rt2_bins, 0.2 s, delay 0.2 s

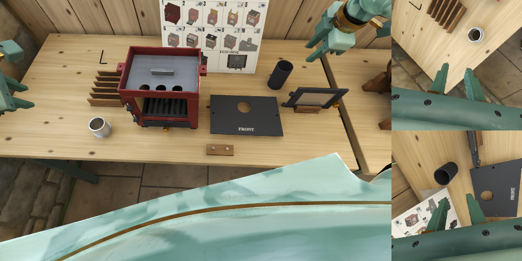R 463 -463 265, 30 -2 -95, -90 32 -29, 35. L 453 301 312, 42 6 -91, -90 -14 -42, 31. Base. Head -14 64. Camera 106 -16 655, 43 -11 -90, -25 -97 0

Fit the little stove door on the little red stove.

0 114 100 115 142 142 133 173 128 128 128 128 128 128 184 128 128 128 128 128
